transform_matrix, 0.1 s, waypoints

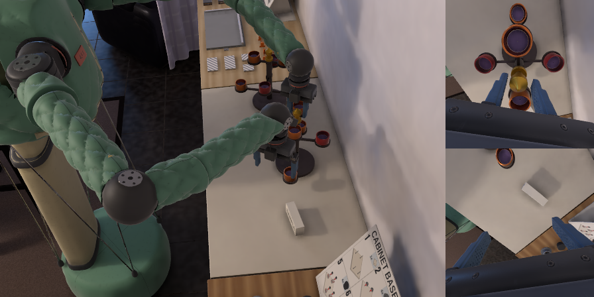R 764 -367 272, 0 0 -100, 85 -53 0, 110. L 875 -118 267, 0 0 -100, 85 -52 0, 42. Base. Camera 634 -1354 1397, -2 70 -72, 100 -6 -8
right matrix: 0.531 0.847 0.001 0.764 0.847 -0.531 0.000 -0.367 0.001 0.001 -1.000 0.272; gripper: 0.110
left matrix: 0.524 0.852 -0.002 0.875 0.852 -0.524 0.000 -0.118 -0.001 -0.001 -1.000 0.267; gripper: 0.042
base: 0.000 0.000 0.000

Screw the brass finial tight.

right matrix: 0.525 0.851 -0.006 0.765 0.851 -0.525 -0.003 -0.368 -0.006 -0.003 -1.000 0.271
left matrix: -0.056 0.998 -0.002 0.874 0.998 0.056 -0.001 -0.119 -0.001 -0.002 -1.000 0.266; gripper: 0.002
